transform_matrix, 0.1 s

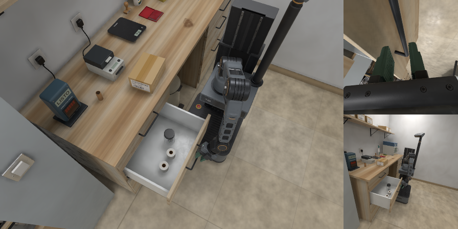R 497 50 685, 38 -43 -82, 0 89 -46, 28. Camera 962 102 1964, -44 -23 -87, -46 89 0
matrix: -0.926 0.005 0.377 0.497 -0.169 0.889 -0.426 0.050 -0.337 -0.458 -0.822 0.685; gripper: 0.028

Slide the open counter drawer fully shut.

matrix: -0.926 0.003 0.376 0.499 -0.169 0.889 -0.425 0.044 -0.336 -0.457 -0.823 0.665
